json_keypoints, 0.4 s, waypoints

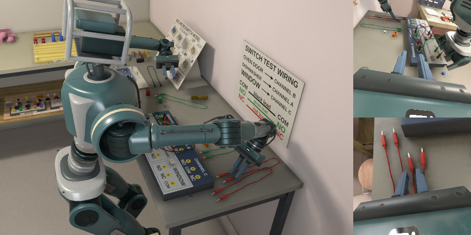R 474 -223 843, -56 -12 -82, -20 98 -1, 18. L 401 332 996, -17 -92 -35, -98 18 0, 27. Base. Camera -98 -1016 1750, 31 76 -57, 93 -35 3
{"right": {"points": [541.6, -208.7, 941.5, 477.8, -241.9, 843.6, 470.3, -204.5, 843.3]}, "left": {"points": [421.5, 442.7, 1038.6, 378.6, 336.4, 996.1, 424.4, 328.1, 996.2]}, "base": [0.0, 0.0, 0.000]}

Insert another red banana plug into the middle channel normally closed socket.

{"right": {"points": [539.8, -208.8, 932.9, 474.3, -233.1, 834.8, 470.3, -213.3, 834.7]}, "left": {"points": [421.3, 442.6, 1039.1, 378.4, 336.3, 996.6, 424.2, 328.0, 996.7]}}
